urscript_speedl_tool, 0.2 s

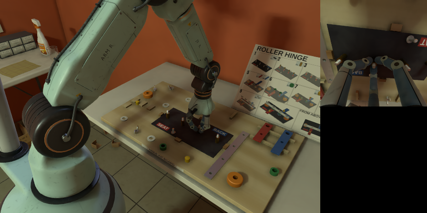R 131 598 703, -1 100 -1, -41 0 91, 8, tips 0 -11 146, 11 6 146, -11 6 146. Base. Camera 650, -2 57 82, 100 4 0

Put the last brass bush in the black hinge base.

speedl(in_tool([0.001, -0.003, 0.007, 0.00, 0.00, 0.00]), a=5)
rq_move(255)
set_thumb([0.000, 0.000, 0.000])
set_index([0.000, 0.000, 0.000])
set_middle([0.000, 0.000, 0.000])
set_base([0.000, 0.000, 0.00])
